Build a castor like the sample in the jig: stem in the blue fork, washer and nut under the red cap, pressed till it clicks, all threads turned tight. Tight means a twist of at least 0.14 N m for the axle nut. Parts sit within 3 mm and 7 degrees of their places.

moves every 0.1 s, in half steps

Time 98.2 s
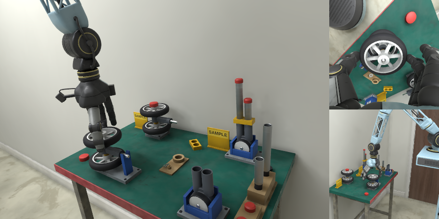C520 R442576415500600502485498599113t500429676i530594676m500566678r470596676e417399380

Rt500499500m500501500
hold
R500498500m500501500
Rt500499500
Rt500497500i500502499m500503500r500502499
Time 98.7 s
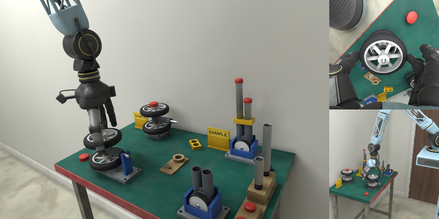C520 R442576415500600502485498599117t500427676i530594676m500568678r470596676e417399381

Rt500495501m500504500
Rt500496501
Rt500496500i500513493m500506500r500514492
Rt500497500i500516491m500505500r500517490
Ri500521487r500516490
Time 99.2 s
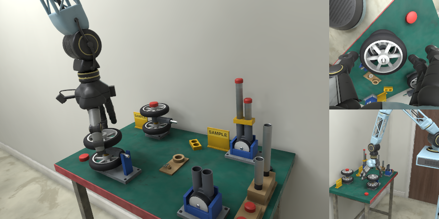C520 R442576415500600502485498599130t500421676i530607669m500575678r470610668e417399381

Ri500514491r500514490
Rt500501500i500510493m500501500r500511491
Ri500507495r500509493
R500498500i500506495
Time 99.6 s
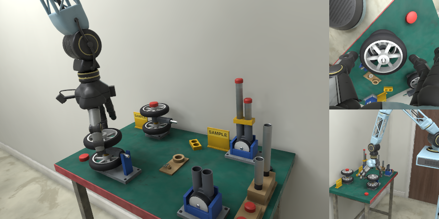C520 R442576415500600502485498599132t500421677i530621660m500576678r470622660e417399381

R500484500t500501499i500505496r500504496
R500468500m500499499r500502498
R504456498500504500500t500504500m500496500
R514454496500506500500t500507500m500493500
